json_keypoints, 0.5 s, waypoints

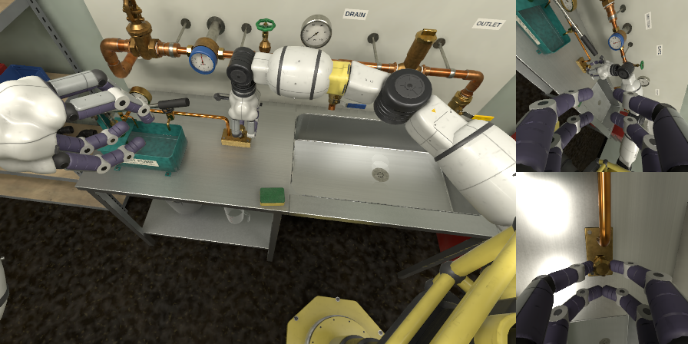R 949 -153 89, 7 -8 -99, 67 -73 11, 29, tips 28 -27 234, 29 27 234, -29 10 228, -29 -10 228. L 808 256 534, 17 -78 -61, 1 -62 79, 41, tips 29 35 235, 29 -32 235, -29 -32 235, -29 32 235. Camera 339 297 965, 40 -34 -85, -64 -77 1
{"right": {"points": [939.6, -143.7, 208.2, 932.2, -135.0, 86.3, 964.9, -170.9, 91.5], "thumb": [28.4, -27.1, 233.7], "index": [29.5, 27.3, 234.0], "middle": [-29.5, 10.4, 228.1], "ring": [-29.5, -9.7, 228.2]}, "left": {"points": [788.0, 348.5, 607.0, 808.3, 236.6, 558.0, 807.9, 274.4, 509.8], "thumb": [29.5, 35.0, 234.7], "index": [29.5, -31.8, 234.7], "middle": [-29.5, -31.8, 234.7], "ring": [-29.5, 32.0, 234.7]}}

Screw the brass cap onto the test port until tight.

{"right": {"points": [939.8, -115.9, 207.9, 943.6, -112.3, 86.8, 937.6, -145.3, 90.3], "thumb": [29.0, -4.7, 225.2], "index": [29.5, -4.7, 221.2], "middle": [-29.5, -2.9, 222.2], "ring": [-29.5, 3.5, 222.4]}, "left": {"points": [846.8, 323.6, 592.0, 880.5, 218.9, 535.9, 862.7, 252.7, 492.2], "thumb": [29.5, 31.7, 234.3], "index": [29.5, -31.8, 234.4], "middle": [-29.5, -31.8, 234.4], "ring": [-29.5, 31.9, 234.4]}}
